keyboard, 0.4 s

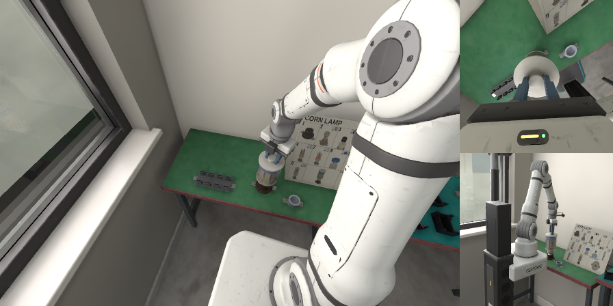R 158 573 414, 0 100 2, 73 1 -68, 30. Base. Camera 1548, 0 80 61, 100 0 0

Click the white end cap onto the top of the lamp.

> r12 x30
